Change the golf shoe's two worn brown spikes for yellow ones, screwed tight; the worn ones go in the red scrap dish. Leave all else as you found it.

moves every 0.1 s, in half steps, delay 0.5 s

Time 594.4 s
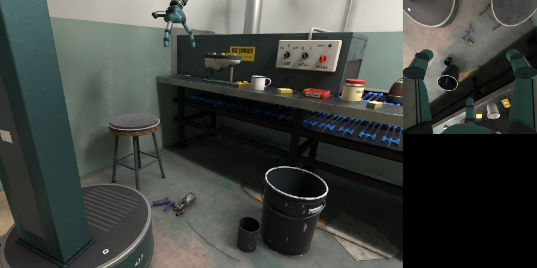C521 R469492541500600500540500592148t500416653i573542653m427542653e438410509

hold
R491502506502480501500t500506500i495497500m505497500
R476506512500448503500t500512500i490494500m510494500
R463506517499428504500t500511500i490494500m510494500
R459502519499422504500t500508500i491495500m509495500
R455498517499420502500t500506500i491495500m509495500
R451494513499418502500t500505500i491495500m509495500
R446490510499420502500t500506500i492495500m508495500
R442486507499420502500t500507500i497498500m503498500
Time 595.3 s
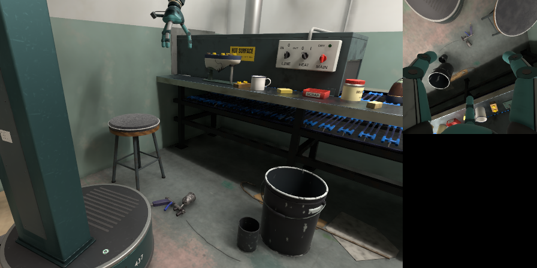C521 R466493542498600500517500599134t500425653i565537653m435537653e435413509

R440484503499420502500i501500500m499500500
R440482500500420503500t500507500i486492499m514492499
R441482499500420503500t500498500i498499500m502499500
R441482499502420501500t500500499i499499500m501499500
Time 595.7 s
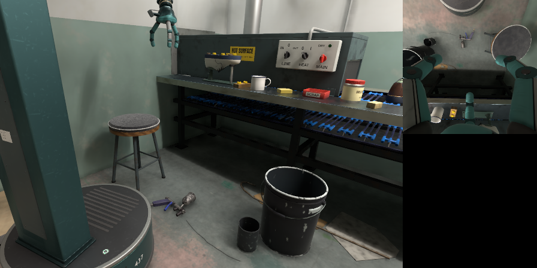C521 R456492546497600498458501591111t500433653i554531653m446531653e422423506

R443482500503420502500t500501500i505503500m495503500
R444482498503420502500
R446482500503420502500
R444482501503420502500
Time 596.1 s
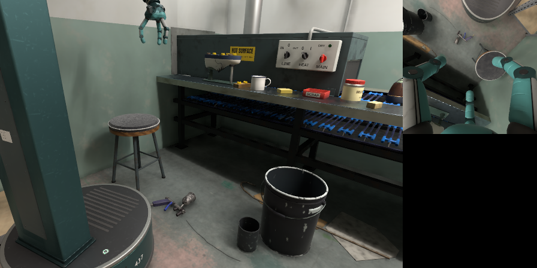C521 R443488547498600496415500552094t500441653i546527653m454527653e410433497

R444482501504420501500
R446482500504420501500
R450482498504426501500
R457486498503438500500
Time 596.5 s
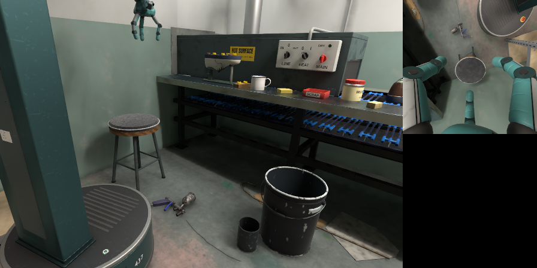C521 R431484546499600497400499495099t500442653i549529653m451529653e402440486

R471492499502458501500
R487496500
hold
R502500501500500500500
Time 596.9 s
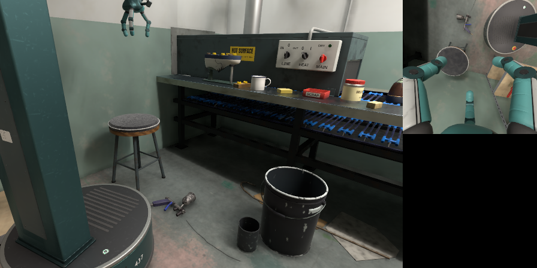C521 R421481547500600499416499446099t500442653i550529653m450529653e398444476

hold
hold
B500500498
B500500492
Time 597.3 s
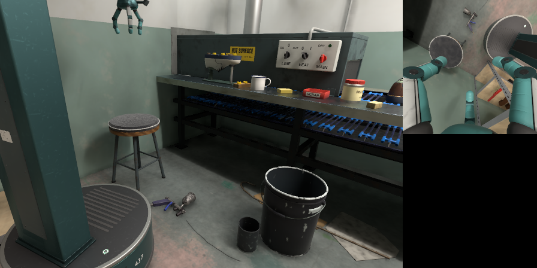C521 R414479546500600500438500422099t500442653i550529653m450529653e396445471

B500500483
B500500474
B500500466
B500500459
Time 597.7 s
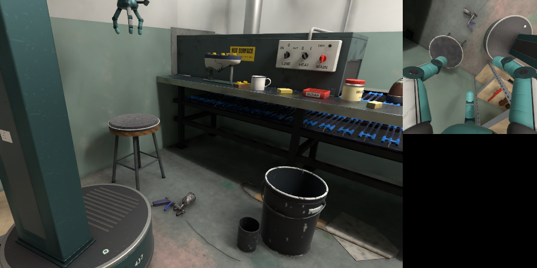C521 R414479547500600500438500422099t500442653i550529653m450529653e397445471

R501500498 B500500452
B500500446
R503500500 B499500439
R503500500500502500500 B499500434
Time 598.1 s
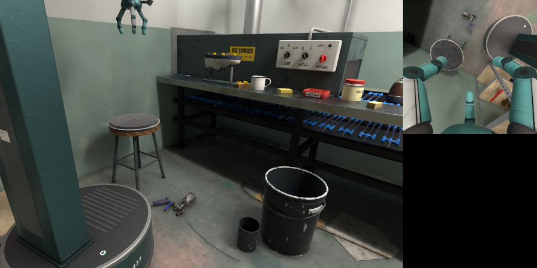C521 R420479545500600500433500425099t500442653i550529653m450529653e398445471

B500500429
B500500425
B500500421
B500500418
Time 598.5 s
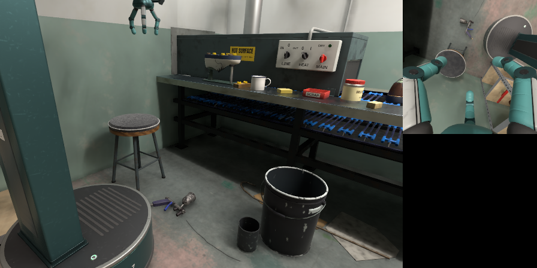C521 R436479539500600500423500436099t500442653i550529653m450529653e403445469

B500500417
B499500416
B499500415
B500500416
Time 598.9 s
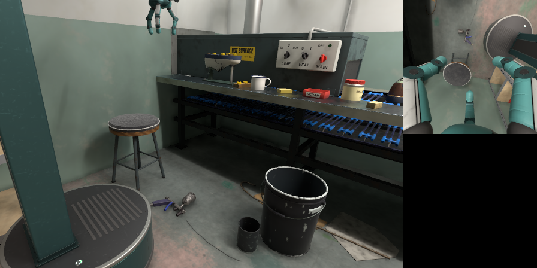C521 R458479525500600500411500455099t500442653i550529653m450529653e410445465

B500500418
B500500421
B499500423
B499500427
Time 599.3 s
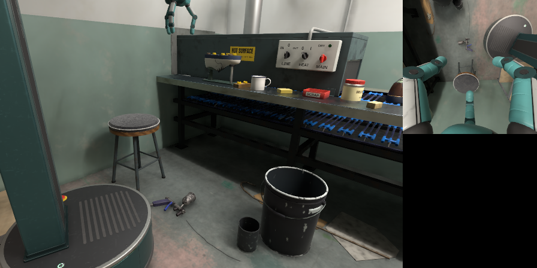C521 R477479505500600500402500478099t500442653i550529653m450529653e416445458

B500500432
B500500439
B500500444
B500500451
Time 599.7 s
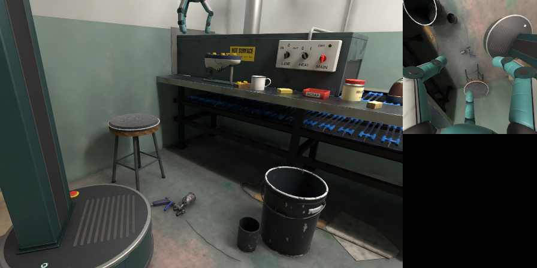C521 R492479481500600500400500502099t500442653i550529653m450529653e421445450

R499500502 B500500458
B500500466
B500500473
B500500481
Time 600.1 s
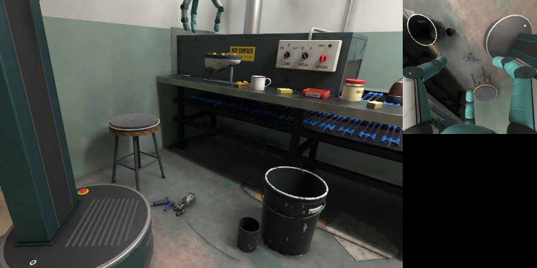C521 R498479459500600500402500522099t500442653i550529653m450529653e423445443

R500500503 B499500490
R500500503500498500500 B502500497
B510500500
B523500501
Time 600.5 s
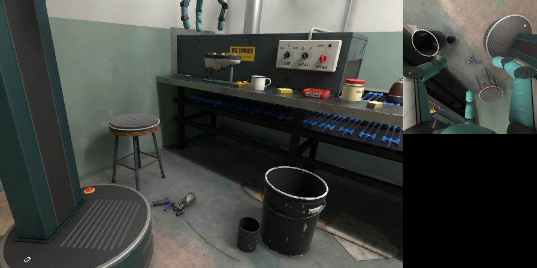C521 R500479447500600500405500532099t500442653i550529653m450529653e423445438

B536500501
B547500500
B555500500
B561500500
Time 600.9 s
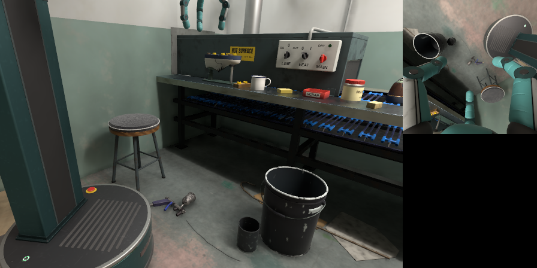C521 R501479443500600500406500535099t500442653i550529653m450529653e424445437

B564500500
B565500500
B563500500
B558500500
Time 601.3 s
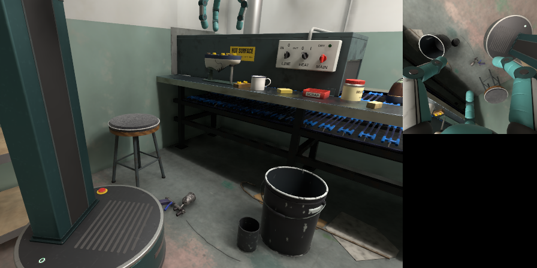C521 R517479441501600500406501535099t500442653i550529653m450529653e437445435

B551500500
B542500500
B531500500
B519500500
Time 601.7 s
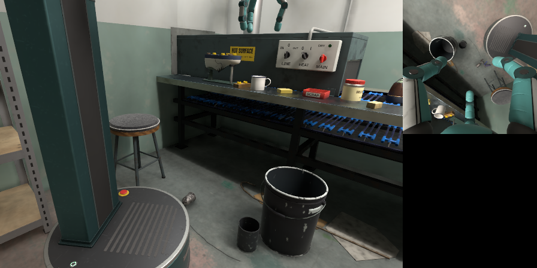C521 R544479439500600500406500535099t500442653i550529653m450529653e464445433

hold
B500500505
B499500513
B501500522
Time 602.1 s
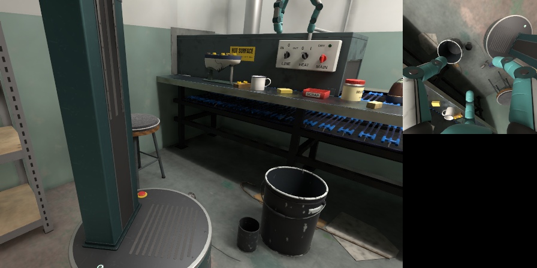C521 R566479436500600500406500535099t500442653i550529653m450529653e487445430

R503500502 B502500530
B502500538
B503500546
B503500552
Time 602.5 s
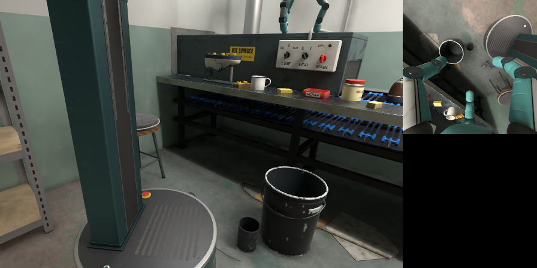C521 R568479437500600500406500534099t500442653i550529653m450529653e491445430

B503500558
R497500500 B503500564
R499500502 B504500569
B504500574
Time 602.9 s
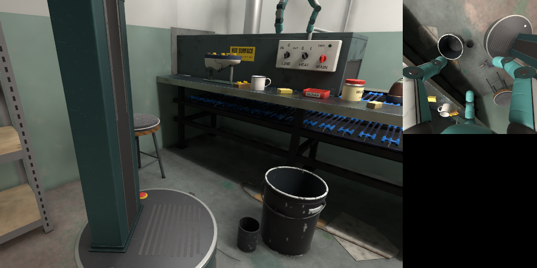C521 R568479448500600500403500525099t500442653i550529653m450529653e492445433

B504500578
B504500581
B504500582
B504500584
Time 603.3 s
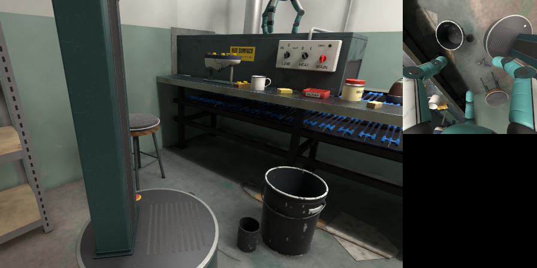C521 R563479468500600500400500507099t500442653i550529653m450529653e491445439

R500500500 B504500585
B505500585
B505500583
B504500582
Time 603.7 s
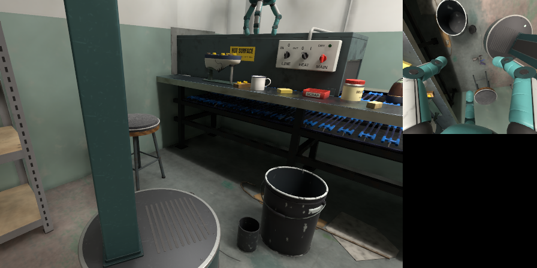C521 R553479493500600500401500484099t500442653i550529653m450529653e490445448

B504500579
B504500575
B504500570
B503500565
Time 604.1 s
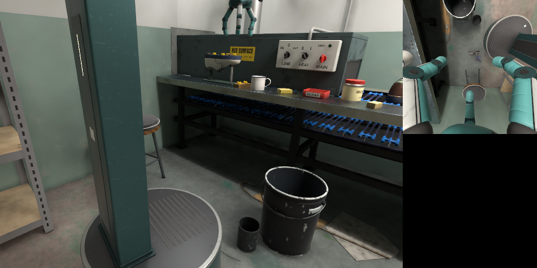C521 R535479515500600500408500460099t500442653i550529653m450529653e485445456

B503500559
B503500553
B503500546
R501500498 B502500538
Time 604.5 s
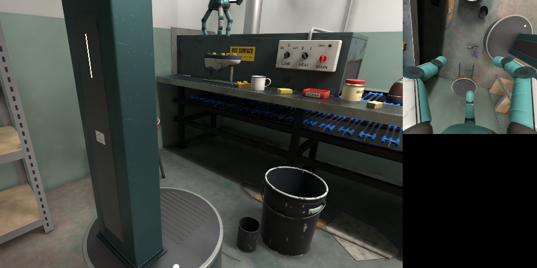C521 R515479532500600500420500440099t500442653i550529653m450529653e480445463

B502500530
B501500522
B501500514
R503500500 B500500506
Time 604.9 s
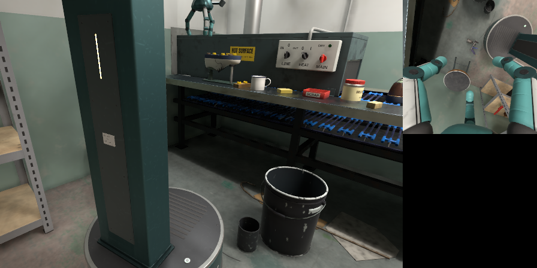C521 R499479540500600500430500429099t500442653i550529653m450529653e474445467

hold
hold
hold
R500502500 B500500500
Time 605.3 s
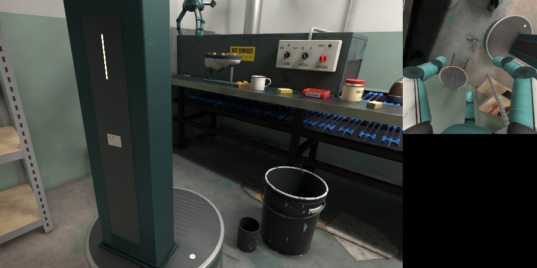C521 R489479544500600500438500422099t500442653i550529653m450529653e471445469

R500506500
R500512500e500512500
R500518500e499522502
R500524500e500528503
R500530500e500532500
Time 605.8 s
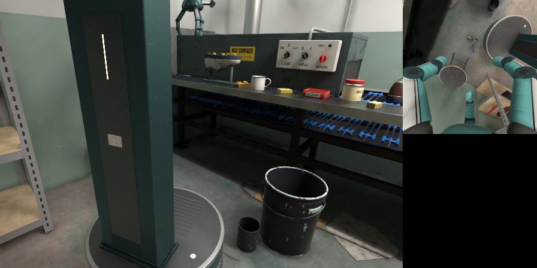C521 R488479544500600500438500421099t500442653i550529653m450529653e471445469

R500538500e500538500
R500542500e500542500
R500548500e500542500
R500552500e500542497
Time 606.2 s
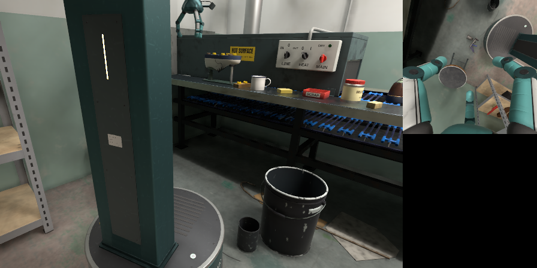C521 R488481544500600500438500421099t500442653i550529653m450529653e471447469

R500548500e500542497
R500542500e500542500
R500542500e500542500
R500542500e500542500
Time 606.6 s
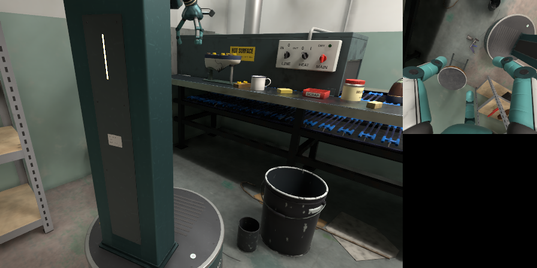C521 R488489544500600500438500421099t500442653i550529653m450529653e471455468

R500542500e500542500
R500540500e500542500
R500540500e500542500
R500538500e500542500
